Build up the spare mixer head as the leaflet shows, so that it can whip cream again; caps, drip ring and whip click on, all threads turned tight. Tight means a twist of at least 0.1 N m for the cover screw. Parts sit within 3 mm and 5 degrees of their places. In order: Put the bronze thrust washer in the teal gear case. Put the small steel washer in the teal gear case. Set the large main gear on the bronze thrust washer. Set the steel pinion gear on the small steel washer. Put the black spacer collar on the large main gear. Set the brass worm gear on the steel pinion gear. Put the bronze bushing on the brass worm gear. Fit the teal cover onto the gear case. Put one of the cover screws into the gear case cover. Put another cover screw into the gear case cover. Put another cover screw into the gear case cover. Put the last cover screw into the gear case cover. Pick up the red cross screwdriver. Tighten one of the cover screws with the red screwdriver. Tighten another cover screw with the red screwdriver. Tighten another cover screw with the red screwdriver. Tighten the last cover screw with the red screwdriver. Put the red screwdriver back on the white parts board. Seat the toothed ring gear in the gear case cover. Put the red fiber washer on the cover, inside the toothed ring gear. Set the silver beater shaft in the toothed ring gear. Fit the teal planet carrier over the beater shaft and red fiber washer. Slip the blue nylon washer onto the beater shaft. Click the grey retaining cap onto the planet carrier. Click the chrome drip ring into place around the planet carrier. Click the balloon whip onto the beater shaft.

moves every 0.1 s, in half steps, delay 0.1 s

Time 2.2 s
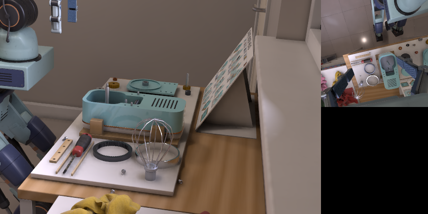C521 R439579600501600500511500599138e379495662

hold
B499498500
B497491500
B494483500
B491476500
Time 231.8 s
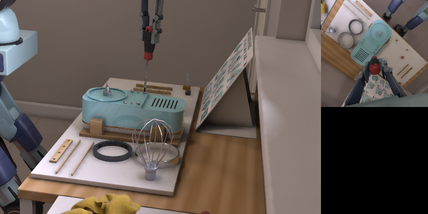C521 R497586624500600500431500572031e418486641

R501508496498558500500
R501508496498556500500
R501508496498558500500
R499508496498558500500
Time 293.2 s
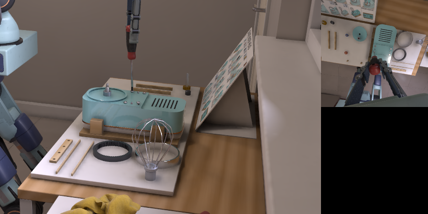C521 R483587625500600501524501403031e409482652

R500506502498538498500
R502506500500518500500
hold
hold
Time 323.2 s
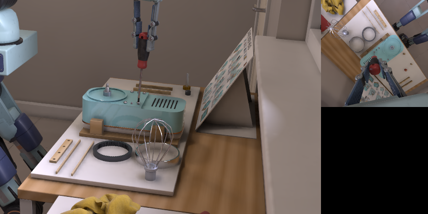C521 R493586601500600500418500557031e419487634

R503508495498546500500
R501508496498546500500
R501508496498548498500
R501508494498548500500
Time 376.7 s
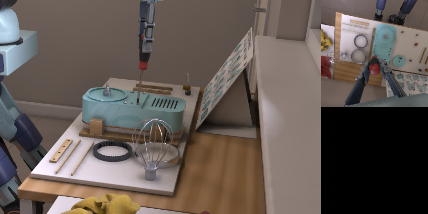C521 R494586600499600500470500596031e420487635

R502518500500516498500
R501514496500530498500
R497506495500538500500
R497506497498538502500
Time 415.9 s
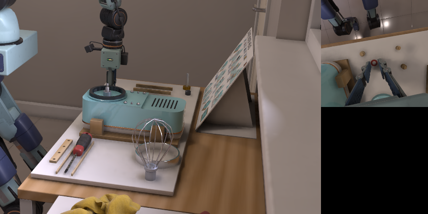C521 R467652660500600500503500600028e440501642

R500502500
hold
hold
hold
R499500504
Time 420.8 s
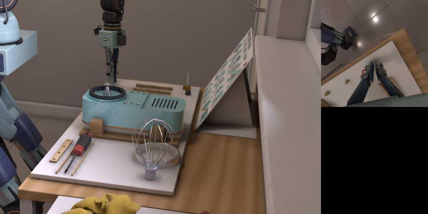C521 R463650716504600493551504586007e431506687

R508500443492574492500e488496509
R508500445492572492500e490500508
R507500447492568494500
R503502460495556495500
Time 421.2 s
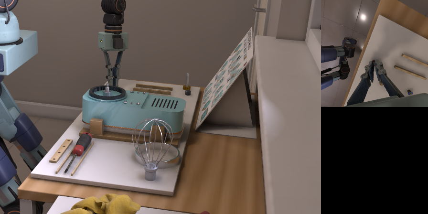C521 R465650704504599487590502544007e428505689

R504504472497540495500
R503508485497522497500
R499512496
R500510498
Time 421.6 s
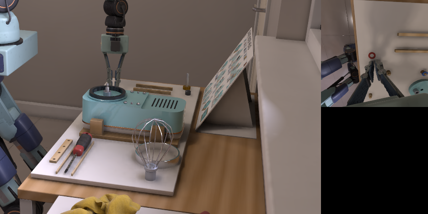C521 R466651697502599484599500513007e428506691

hold
hold
R500502502
R499502504
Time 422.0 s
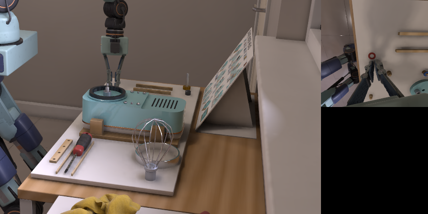C521 R466653697502599483599500513007e428507691

R498502509
R499502513
R498502517
R498504519
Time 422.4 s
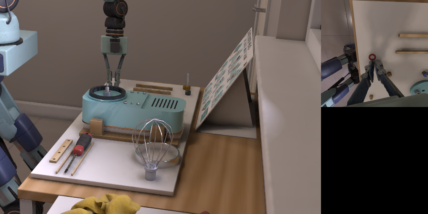C521 R465652699502598483599500513007e428507692

R497504523
R496504530
R495504532
R493506534
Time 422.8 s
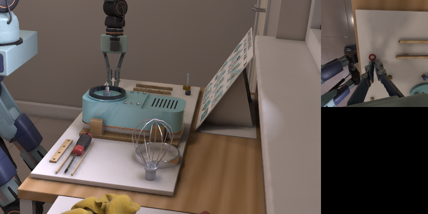C521 R465652704502599483599500513007e426508694

R495506534
R496506536
R496506536
R494508536
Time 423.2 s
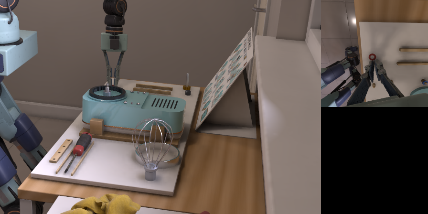C521 R464652710502598483599500513007e425509697

R496508536
R494506536
R494506536
R496508536
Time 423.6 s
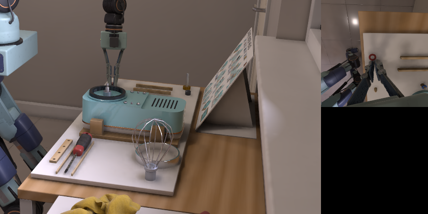C521 R463652717503598483599500513007e423511701

R496508536
R494508538
R495506534
R494506530
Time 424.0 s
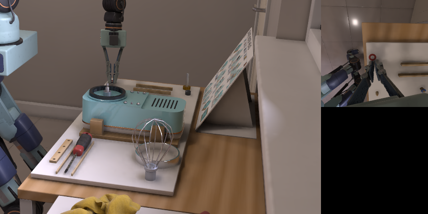C521 R462652724503598482599500513007e422513704

R497506521
hold
hold
hold
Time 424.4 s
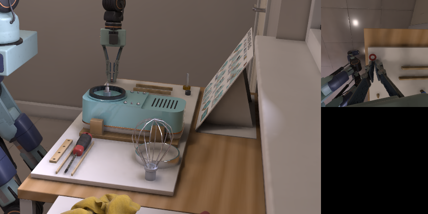C521 R462652727503598483599500513007e421514705

R499504506
R498502511
R497502515
R498502517
R498502519
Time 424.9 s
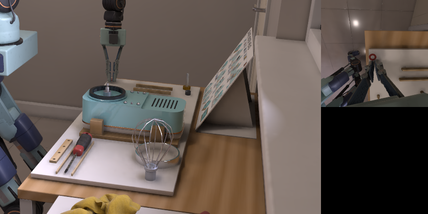C521 R461652729502599483599500513007e421515706

R498504519
R499502513
R498502511
R498502511
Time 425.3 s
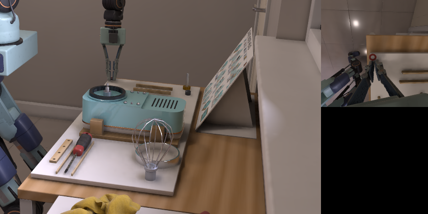C521 R461652733502599483599500513007e420516707

R498504511
hold
R500502502500500502524
R502498500
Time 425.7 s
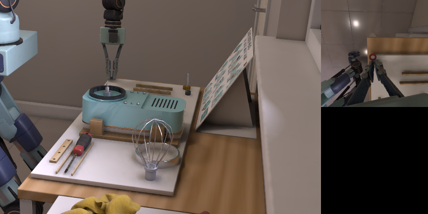C521 R461652734502598483599500513007e420516708

R501494496
R502490498502494500500
R499488506506484501500
R496492517512468506500
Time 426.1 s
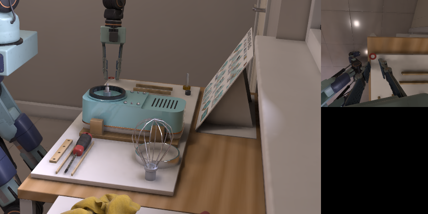C521 R461651734502599484599500515031e420515707

R493498524516454507500
R492502526518450506500
R492502526516452507500
R496504519512466506500
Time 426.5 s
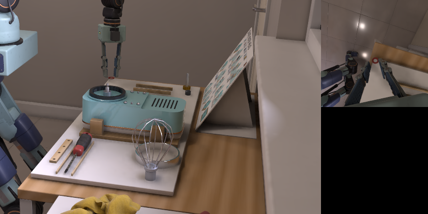C521 R459650739502600494590501544031e424512701

R496506511507480505500
hold
R500502502
R500500500502500500500
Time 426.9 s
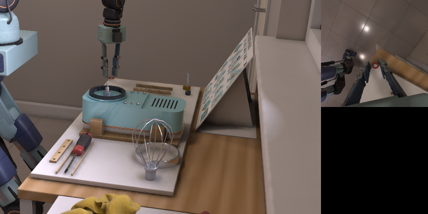C521 R458651741499600500580501560031e428513698

R500500500
hold
R500502500
R502504498498502500500
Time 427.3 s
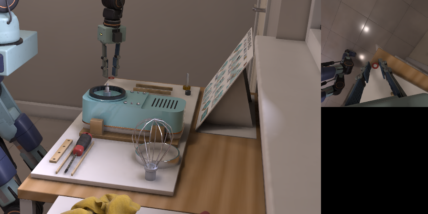C521 R458651742499600501580500560031e428513698

R501504496498502498500
R500506498
R500506500
R502508500
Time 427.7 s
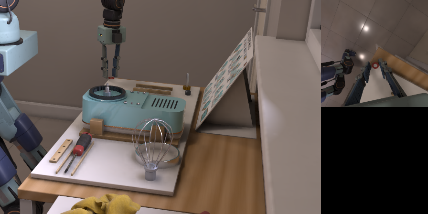C521 R458652741500600500580500559031e428513699

R500506500
R500504500
hold
hold
